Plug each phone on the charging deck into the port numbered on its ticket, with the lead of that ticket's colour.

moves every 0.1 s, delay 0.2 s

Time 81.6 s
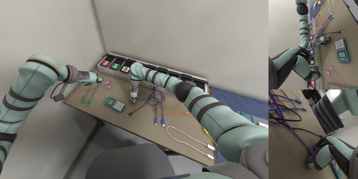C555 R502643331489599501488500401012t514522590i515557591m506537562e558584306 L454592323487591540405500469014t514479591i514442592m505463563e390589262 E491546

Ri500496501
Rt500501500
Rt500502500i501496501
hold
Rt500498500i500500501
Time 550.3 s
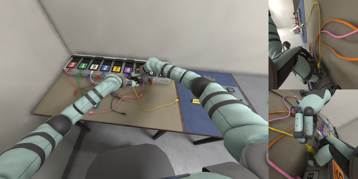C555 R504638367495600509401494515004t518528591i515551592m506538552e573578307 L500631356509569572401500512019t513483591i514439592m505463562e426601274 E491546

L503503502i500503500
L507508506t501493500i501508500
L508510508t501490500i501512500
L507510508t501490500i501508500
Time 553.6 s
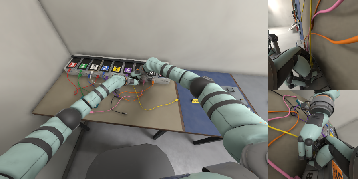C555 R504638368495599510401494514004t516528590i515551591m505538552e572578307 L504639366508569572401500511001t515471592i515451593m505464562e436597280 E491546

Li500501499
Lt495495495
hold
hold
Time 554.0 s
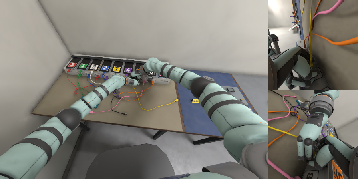C555 R504638368495599509401494514004t516528590i515551592m505538552e572578307 L504639365509569571401500512002t515472592i515451592m505464562e435598280 E491546

L500497499t495497494i499499499
L500498499t495503494i499492499
Lt494509496i498486499
R500500500 L500497498t493510497i498488500
R500498499500500500500i502487492 L500495495t497509499i499494501m499500500
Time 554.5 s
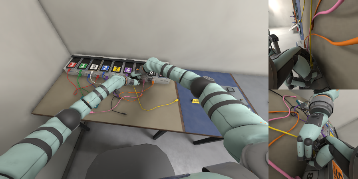C555 R504638368495599509401494514004t516528590i515551592m505538552e572578307 L504639365509569571401500512007t513475590i515447591m505463563e436598280 E491546

L498492490t502504501m500500499
L495487485t504500502m500500498
Rt500512494i497489493 L491484482t504500502i500501500
Rt501514493i496489493 L491486483
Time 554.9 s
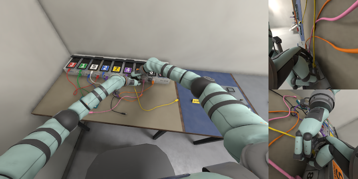C555 R504638368495599509401493514004t516528591i521550591m505538553e572578306 L504637362508569572401500512019t510483588i514439592m505463564e433598279 E491546

L492489487t502500501
Rt502514493 L495494493
hold
hold
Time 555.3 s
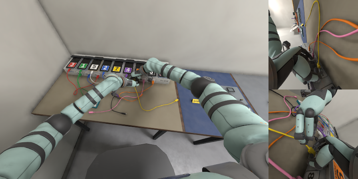C555 R504638367495599509401494514004t515528590i517550591m506538552e573578307 L500631357508569572401500512019t514482590i514439592m505463562e426601276 E491546

hold
R499497501500502500500
R499498501500504500500
R499498501500505500500
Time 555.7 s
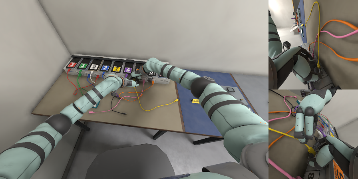C555 R504639367495599509401494515004t515528590i517550591m506538552e572578307 L500632356508569572401500512019t514482591i514439592m505463562e425601275 E491546

R498499502500505500500
hold
hold
hold
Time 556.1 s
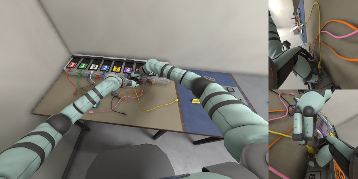C555 R503639368496599509402494521004t516528590i517550591m505538552e573578307 L500632357508569572401500512019t514482591i514439592m505463562e425601276 E491546

R500499502500500497500
R500499502499500493500t502513494
R500499502498501492500
R500500502499501493500
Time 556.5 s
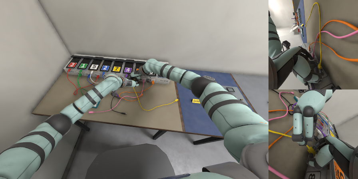C555 R503639368499600510402497520003t516528590i517550591m505538552e573578307 L500632357508569572401500512019t514482591i514439592m505463562e425601276 E491546

R501499502500500497500
R501499502500500502500
hold
hold
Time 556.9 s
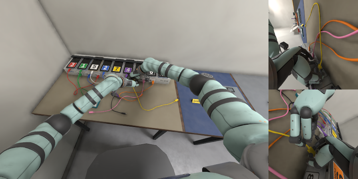C555 R504639368505599509402503520004t517528590i517550591m505537552e571575309 L500632357508569572401500512019t514482591i514439592m505463562e426601276 E491546

L503503503t500497500i500503500
L505508507t501492500i501508500
L507510509t501488500i502512500
L506511510i501506500
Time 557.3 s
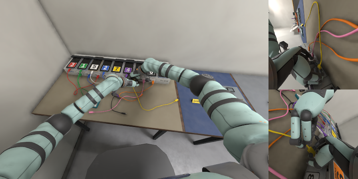C555 R504639368503600509402501520004t517528590i517550591m505537552e571576308 L501633358508569572401500512017t514481591i514441592m505463562e427601276 E491546

L504509508t500493500i500505500
L501506505t499505499i500502499
R501498501t501512495i501489493 L500503502t500502498i501506497m500500498
L501501501t500497497i502510495m500500497
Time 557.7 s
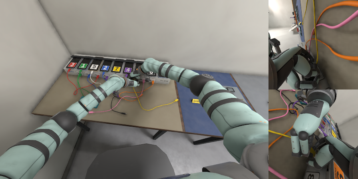C555 R504639368503599509402501520004t517527590i517550591m505538552e571576308 L503638362508569571401500512002t515470590i515449592m505463562e431599278 E491546

R501498501499501500500 Lt501493496i502510495
Lt501492497i502508497m500500497
L499498499t500501501i499499502m500500503
Lt500496499i499503500m500500501
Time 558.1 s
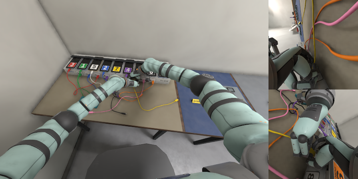C555 R504639368503600509402501520004t517527591i520549591m505538552e571576308 L504639362508569572401500512000t515471588i517456589m505463559e432599278 E491546

L500499500t500493497i498505498m500500499
L500499502t500496499i500503499
L500498505t500497500i500503500
Rt502513494i497489493 L500498507t500498500i500502500m500500497
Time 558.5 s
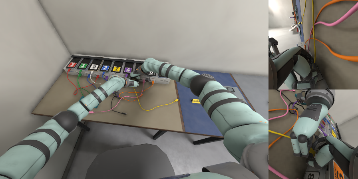C555 R504639368503600509402501521004t517527591i520549591m505538552e571576308 L504639362508569571401500512000t515470589i516456590m505463559e432599278 E491546

R500499501 L500499508
R500500501 L499499510
L498499512t499499500
R500501501 L498499513501499500500t499500501i500501501m500500501
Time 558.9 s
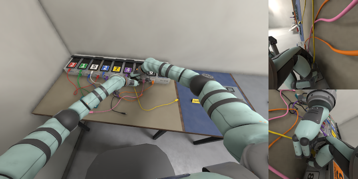C554 R504639369503599509402501521004t516527591i522549590m505538552e571576309 L504639364509569571401500512000t516470589i516456590m505463556e434598280 E491546

R500501500499501500500t505513493 Lm500500502
R500501500 L497499510
Lt498499501i500502501
hold
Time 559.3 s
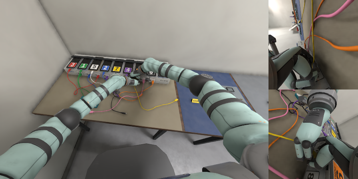C554 R504639369504599510402502521004t514526591i522548590m505538552e570576309 L504639366508569572401500512000t517470588i516456590m505463557e435598281 E491546

L497499506m500500499
L498498504
L498498504499500500500
R501501500498501500500
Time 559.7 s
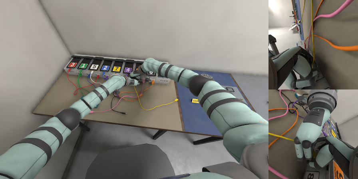C554 R504639369504599510402501521004t515526591i522548590m505538552e570576309 L504639366508569572401500511000t517470589i516455590m505463557e435598281 E491546

L498498504t498500501i500501501m500500501
hold
Lm500500502
L499499503t498503501i499497501m500500502
Rt506515493i496491495 L499499501t497508501i498489501m500500503
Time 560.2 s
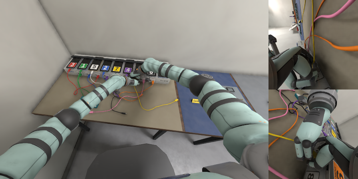C554 R504639369503600509402501521004t515526591i522548590m505538552e570576309 L504639365508569572401500511000t517470590i516455590m505463558e435598281 E491546

L500498500t497511501i497485501m500500504
R500500500499501500500 Lt497512502i498485501
R500499499 L499496498t497512502
R500498499499500500500 L497493494t496510501
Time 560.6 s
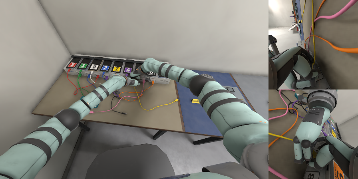C555 R504639368503600509402501521004t516526591i522548590m505537552e571576309 L504638364508569572401500511008t517475590i514445591m505463561e434598280 E491546

R500498499 L494488488500501500500t495508500i500499500
L491484483t495506499
R500498499 L491485484t499500500i500501500
L493489487t501497500
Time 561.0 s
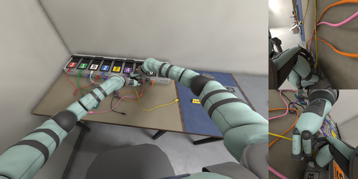C555 R504639368503600509402501520004t516526591i523548590m505538552e571576308 L503635360508569572401500511022t513485591i514439592m505463562e431599278 E491546

L496493493t502495500
hold
hold
Rt505516491i495490494 L503503503i500503500
